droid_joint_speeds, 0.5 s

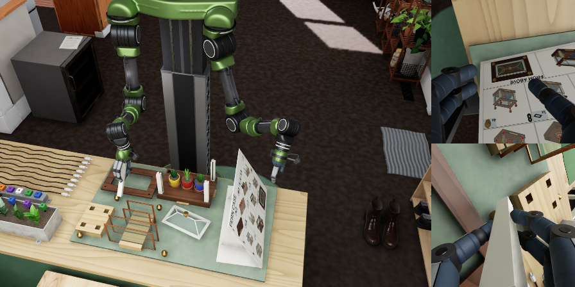R joints -9 0 114 13 -110 29, 530 -141 947, 63 0 -78, 73 -34 59, 9, tips 0 -14 144, 12 16 147, -12 9 145. L joints 51 18 107 37 -103 131, 435 559 1038, 0 0 -100, 97 -24 0, 59, tips 0 39 145, 12 -38 147, -12 -38 147. Torso joints 690. Base. Camera 1598 513 2301, -71 -14 -69, -21 98 1

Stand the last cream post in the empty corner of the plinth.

[-0.12, -0.14, 0.12, -0.26, 0.01, -0.67, 1.00, 0.000, 0.000, 0.000, 0.000, 0.000, 0.000, 0.000, 0.000, 0.000, 0.00, 0.00, 0.00, 0.00, 0.00, 0.00, 0.52, 0.000, 0.000, 0.000, 0.000, 0.000, 0.000, 0.000, 0.000, 0.000, 0.000, 0.000, 0.000, 0.000]
